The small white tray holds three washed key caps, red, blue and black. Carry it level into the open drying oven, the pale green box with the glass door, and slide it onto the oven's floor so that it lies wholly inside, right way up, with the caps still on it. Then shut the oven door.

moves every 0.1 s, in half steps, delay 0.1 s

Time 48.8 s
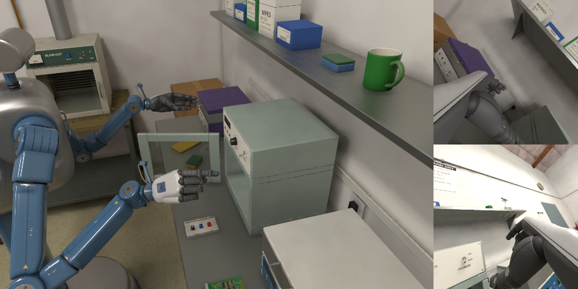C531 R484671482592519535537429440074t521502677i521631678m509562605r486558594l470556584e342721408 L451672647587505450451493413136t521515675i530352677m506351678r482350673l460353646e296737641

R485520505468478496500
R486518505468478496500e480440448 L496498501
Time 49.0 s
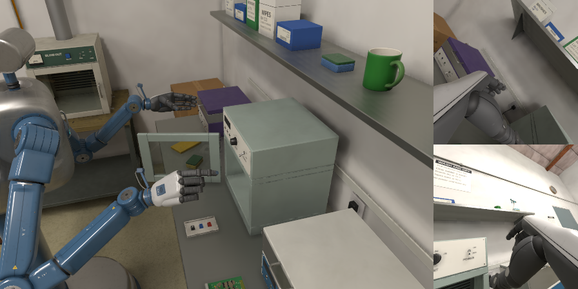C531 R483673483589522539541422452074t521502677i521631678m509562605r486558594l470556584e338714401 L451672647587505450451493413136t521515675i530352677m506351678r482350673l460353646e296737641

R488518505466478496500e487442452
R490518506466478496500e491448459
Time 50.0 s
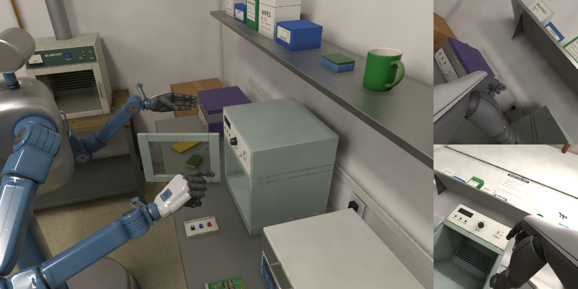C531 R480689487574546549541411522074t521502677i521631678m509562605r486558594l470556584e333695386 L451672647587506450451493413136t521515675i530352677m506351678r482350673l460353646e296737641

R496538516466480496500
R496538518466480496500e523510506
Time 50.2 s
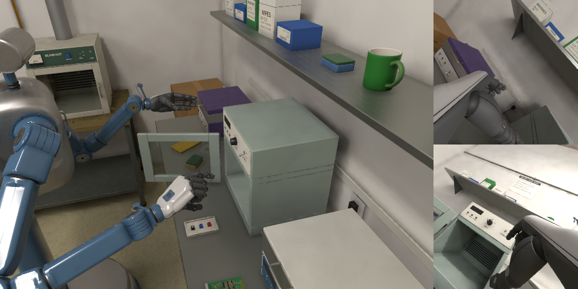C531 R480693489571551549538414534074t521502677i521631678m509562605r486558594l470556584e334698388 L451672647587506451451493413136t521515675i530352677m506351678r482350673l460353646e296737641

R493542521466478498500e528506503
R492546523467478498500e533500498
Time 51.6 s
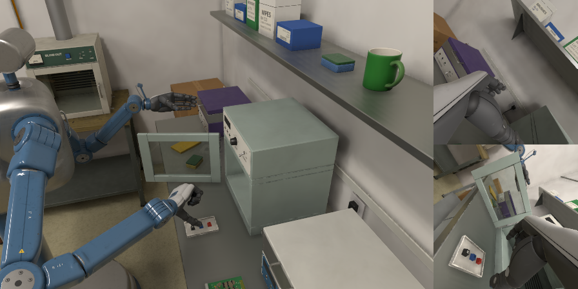C531 R470730505558577527492472596074t521502677i521631678m509562605r486558594l470556584e366676378 L451672647587505451451493413136t521515675i530352677m506351678r482350673l460353646e296737641

R475538517468482494500e567458504
R478532513472484495500
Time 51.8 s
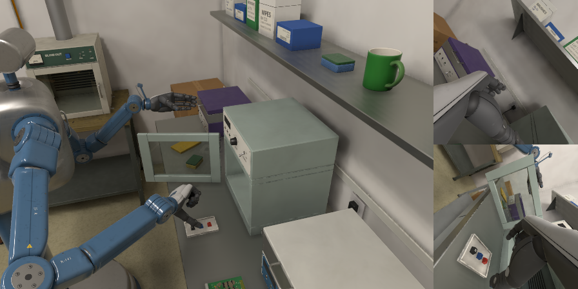C531 R468735507558579521485484598074t521502677i521631678m509562605r486558594l470556584e373672378 L451672647587506451451493413136t521515675i530352677m506351678r482350673l460353646e296737641

R484522508478486497500
R486516505484490498500
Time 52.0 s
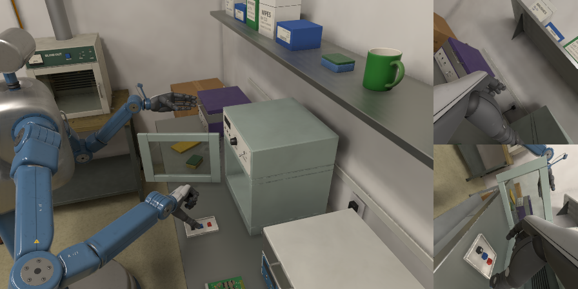C531 R466738507558579517480494598074t521502677i521631678m509562605r486558594l470556584e379669379 L451672647587505451451493413136t521515675i530352677m506351678r482350673l460353646e296737641

R491508502
R496502501498498500500
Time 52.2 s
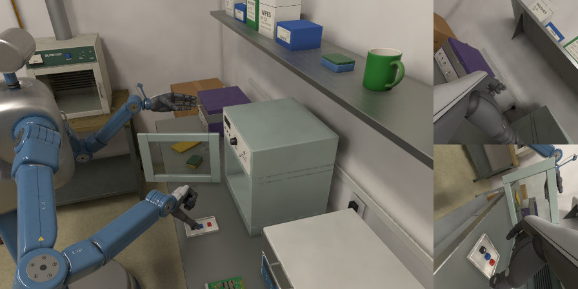C531 R465740508558580515477499597074t521502677i521631678m509562605r486558594l470556584e382667380 L451672647587506451451493413136t521515675i530352677m506351678r482350673l460353646e296737641

hold
hold
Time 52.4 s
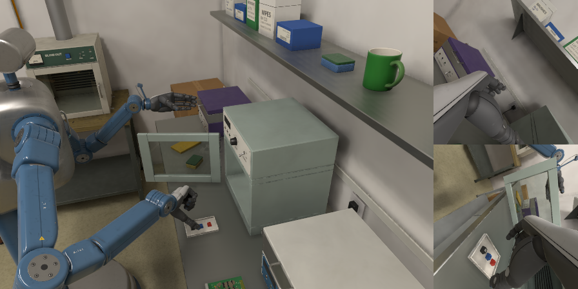C531 R465740508559580515476500597074t521502677i521631678m509562605r486558594l470556584e383667380 L451672647587505451451493413136t521515675i530352677m506351678r482350673l460353646e296737641

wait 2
R496496501
R494494501
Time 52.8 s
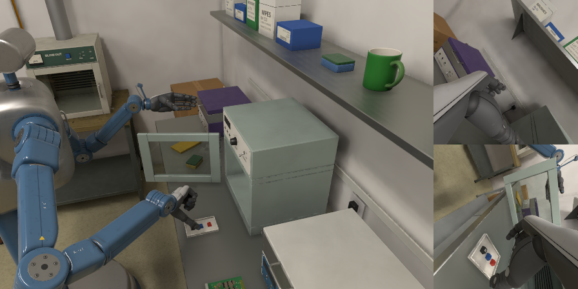C531 R465740508558580515476499597074t521502677i521631678m509562605r486558594l470556584e383667380 L451672647587506451451493413136t521515675i530352677m506351678r482350673l460353646e295737641

hold
hold
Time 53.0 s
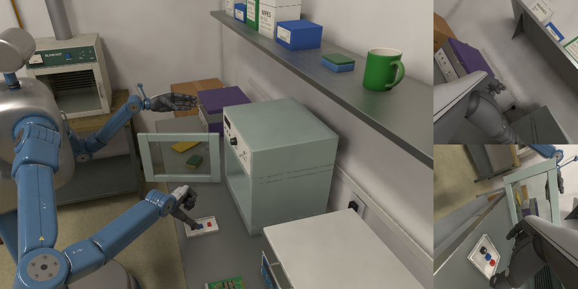C531 R465740508558580515476499597074t521502677i521631678m509562605r486558594l470556584e383667380 L451672647587506450451493413136t521515675i530352677m506351678r482350673l460353646e296737641

hold
R506518501500500490500e501512504
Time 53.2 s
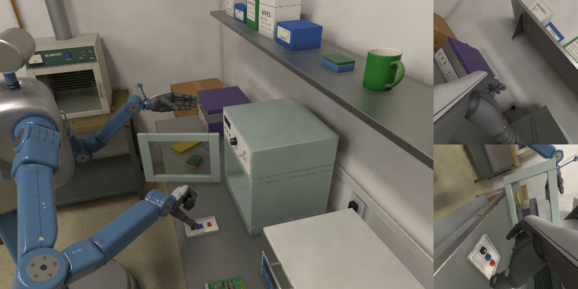C531 R465740508558580515476499597074t521502677i521631678m509562605r486558594l470556584e382667380 L451672647587505450451493413136t521515675i530352677m506351678r482350673l460353646e296737641

R512540503502500482500e488534507
R512558503505500481500e480552514
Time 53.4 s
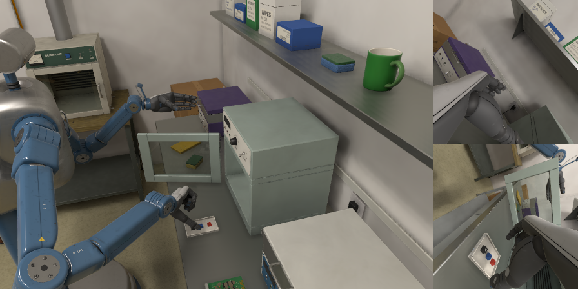C531 R466742508561577515476500597074t521502677i521631678m509562605r486558594l470556584e382668380 L451672647587506450451493413136t521515675i530352677m506351678r482350673l460353646e296737641

R507560504504500482500e480554516
R504554501503500488500e488542514
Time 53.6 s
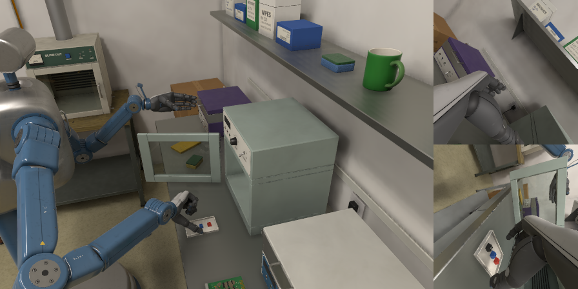C531 R468748508566573516476500597074t521502677i521631678m509562605r486558594l470556584e380673381 L451672647587506451451493413136t521515675i530352677m506351678r482350673l460353646e296737641

R500540502e498524510
R498524501e504512507
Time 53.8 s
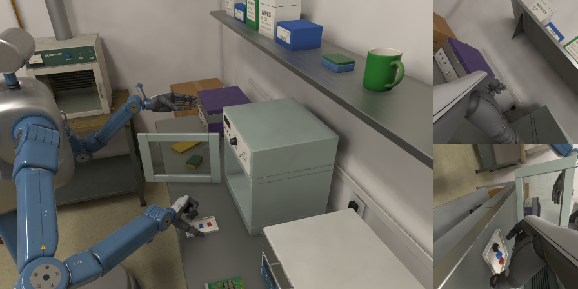C531 R469754508569571516477501597074t521502677i521631678m509562605r486558594l470556584e378678382 L451672647587506451451493413136t521515675i530352677m506351678r482350673l460353646e296737641

R498512501e507506506
R498506500e507502504
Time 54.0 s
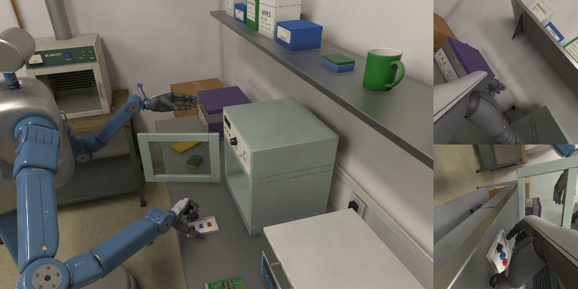C531 R469756508569571516476501597074t521501677i521631678m509562605r486558594l470556584e378679383 L451672647587506451451493413136t521515675i530352677m506351678r482350673l460353646e296737641

Re508498502
Rt502505500i501496500m500500498r500500499l500500499
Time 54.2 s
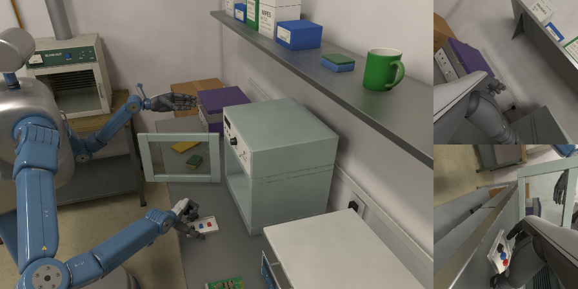C531 R469756508569570516476500597074t520501677i520631678m509562605r486558594l470556584e378679383 L451671647587505450451493413136t521515675i530352677m506351678r482350673l460353646e296737641

Rt502509501i501492501m500499495r500500496l501500496
Rt502512501i501489501l501501496
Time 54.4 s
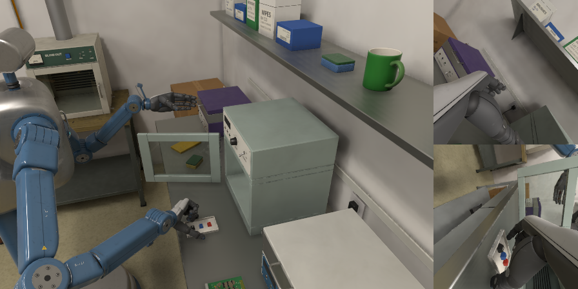C531 R469756508569570516476500597073t519503677i520631678m509562604r486558593l470556584e378679383 L451672647587506450451493413136t521515675i530352677m506351678r482350673l460353646e296737641

Rt502507501i501493501m500500495r500500496l501501496
R498502500t502501500i501498500m500500496r499500496l501501496
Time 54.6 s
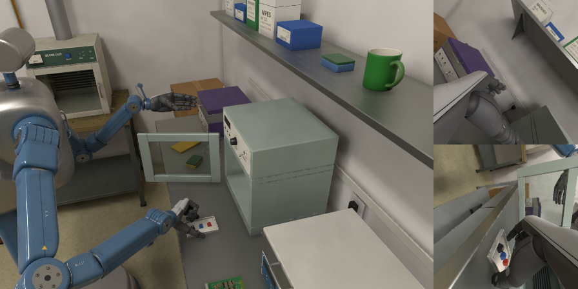C531 R469756508569570517476500597063t519509677i520626679m509561601r486558590l470556581e378679383 L451672647587505450451493413136t521515675i530352677m506351678r482350673l460353646e296737641

Rt503506500i502494500m500500496r499500496
Rt503510500i502490500m501500496r500501496l500501497
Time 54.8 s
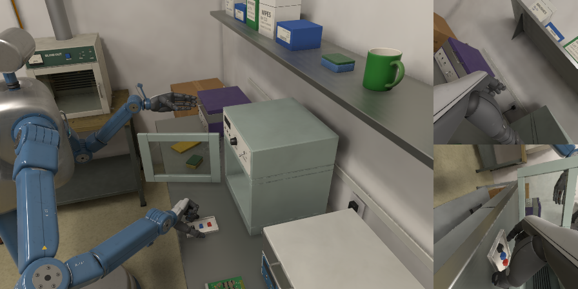C531 R469756508569570517476500597063t519509677i520625679m509562598r486557587l470557578e378679383 L451672647587505450451493413136t521515675i530352677m506351678r482350673l460353646e296737641

R498496500t503512500i502488500m501500496r500501496l500501497
R496490499t503512499i502488499m500500496r500501496l500501497
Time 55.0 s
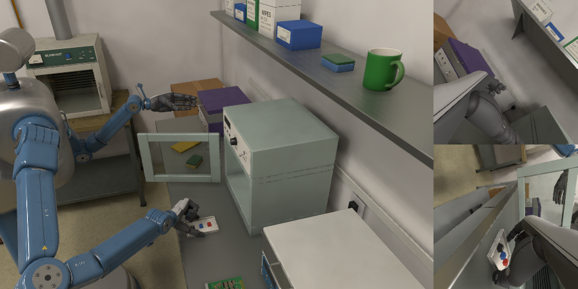C531 R469756508569570517476500597056t519514677i521620679m509562595r486558585l470558576e378679383 L451672647587505450451493413136t521515675i530352677m506351678r482350673l460353646e296737641

R498476501t502512499i501487499m500501496r500501496l500501497
R499458504t501513499i501487499m500501497
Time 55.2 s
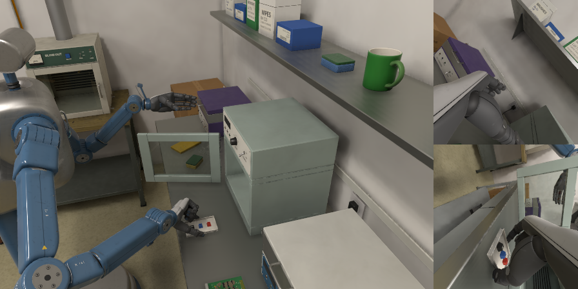C531 R469756508569571517476500597053t521516677i522618678m509562593r486558582l470558574e378679383 L451672647587506450451493413136t521515675i530352677m506351678r482350673l460353646e296737641

R501444506t500515499i501486499m500502498r499502498l500501498
R502436509i501486499m500502498e515476495
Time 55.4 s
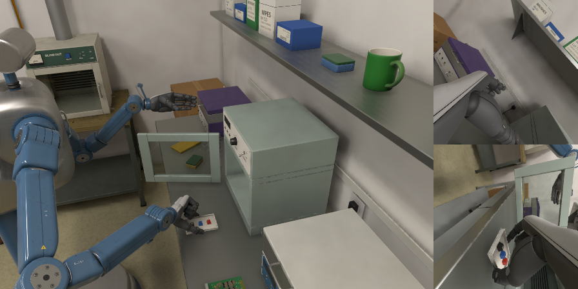C531 R469751509569571517476500597053t521516677i522618678m509563590r486559581l469559573e378678382 L451672647587505450451493413136t521515675i530352677m506351678r482350673l460353646e296737641

R503438511r499502499
R506448516
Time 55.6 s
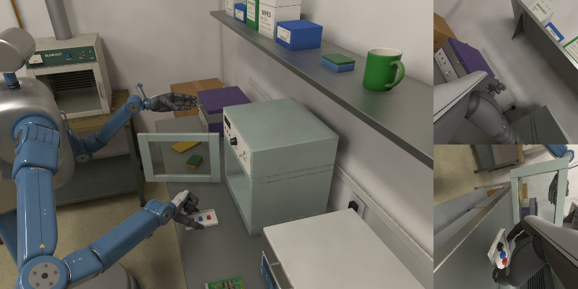C531 R470744510569571517476500597053t521516677i522618678m509564589r486560580l469559572e379676382 L451671647587505450451493413136t521515675i530352677m506351678r482350673l460353646e295737641

R505468514
hold
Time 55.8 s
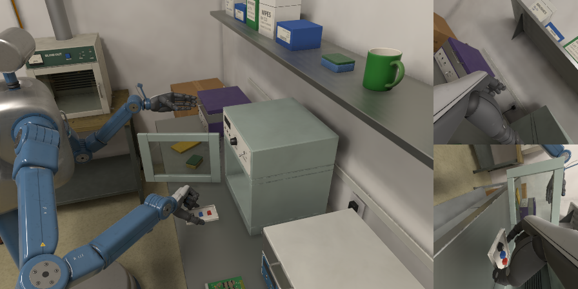C531 R471740511569571516476500597053t521516677i522618678m509564589r485561580l469559572e380675382 L451672647587506450451493413136t521515675i530352677m506351678r482350673l460353646e295737641

R498494501
hold
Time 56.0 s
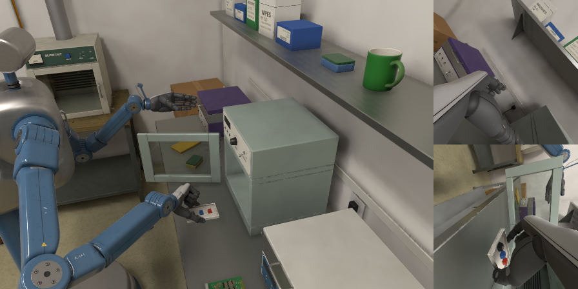C531 R471739512568571516476501597053t521516677i522618678m509564589r485561580l469559572e381675382 L451672647587506450451492413136t521515675i530352677m506351678r482350673l460353646e295737641

hold
R511498515e528500511
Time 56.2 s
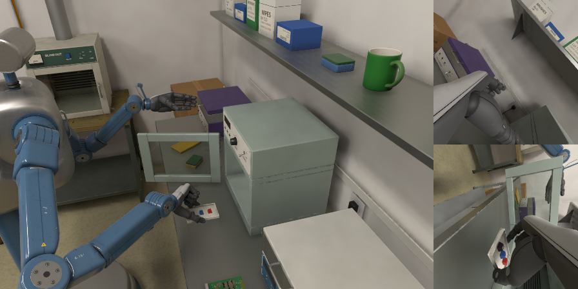C531 R471739512569571516476500597053t521516677i522618678m509564589r485561580l469559572e380675382 L451672647587505450451493413136t521515675i530352677m506351678r482350673l460353646e295737641

R526498531e548508522
R539496542e562510531
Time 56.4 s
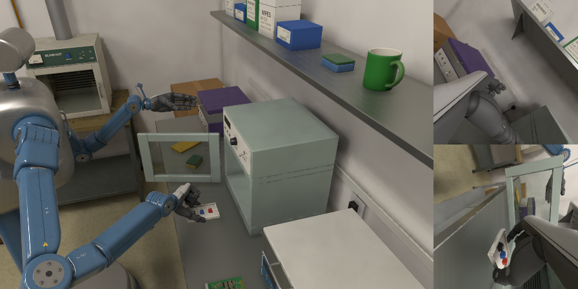C531 R472739513569571516476501597053t521516677i522618678m509564589r485561580l469559572e382675383 L450671647587505451451493413136t521515675i530352677m506351678r482350673l460353646e295737641

R541496543e548532538
R545496544e531564549
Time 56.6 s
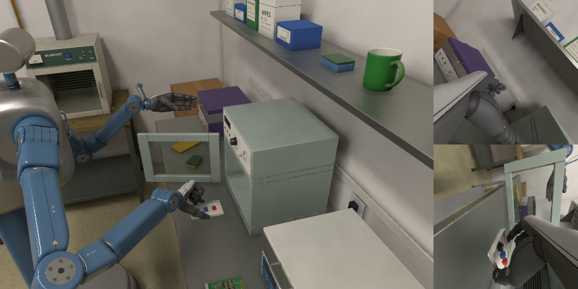C531 R477739518569571516477501597053t521516677i522618678m509564589r485561580l469559572e388677386 L451672647587506451451492413136t521515675i530352677m506351678r482350673l460353646e296737641

R548498547e518598564
R556496550e516610580
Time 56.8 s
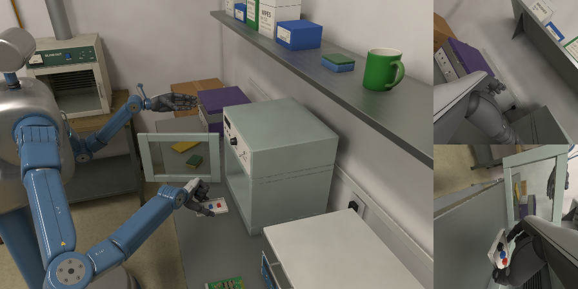C531 R482739522569571516477501597053t521516677i522618678m509564589r485561580l469559572e391683390 L451672647587506450451492413136t521515675i530352677m506351678r482350673l460353646e296737641

R568496551e531592586
R581496550e550560582 L498498501
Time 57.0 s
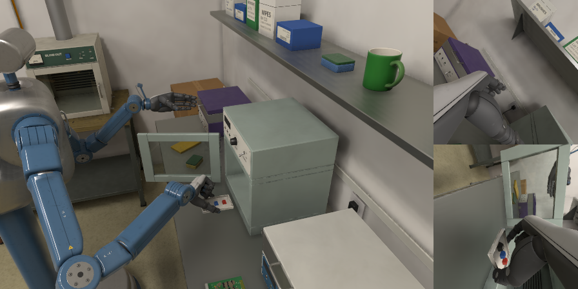C531 R488739527568571516476501597053t521516677i522618678m509564589r485561580l469559572e392694398 L451671647587506451451493413136t521515675i530352677m506351678r482350673l460353646e296737641

R590496544e562534575
R594496537e562520568
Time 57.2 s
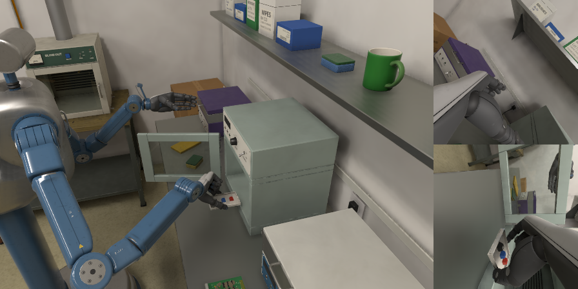C531 R497739532568571516476501597053t521516677i522618678m509564589r485561580l469559572e397700406 L451672647587506451451492413136t521515675i530352677m506351678r482350673l460353646e296737641

R593500531
R595504525
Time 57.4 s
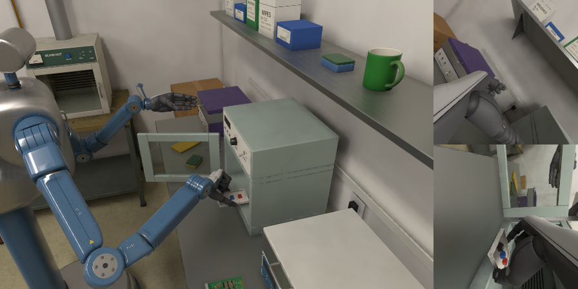C531 R508740536568571516476501597053t521516677i522618678m509564589r485561580l469559572e404703413 L451672647587506451451492413136t521515675i530352677m506351678r482350673l460353646e296737641

R587510523
R578514519
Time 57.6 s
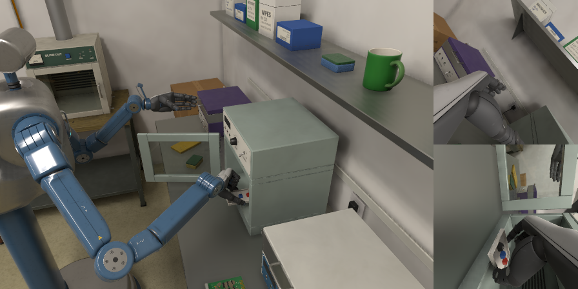C531 R518741538568571516476500597053t521516677i522618678m509564589r485561580l469559572e409704420 L451672647587506451451493413136t521515675i530352677m506351678r482350673l460353646e296737641

R564514515
R553510513t500514498
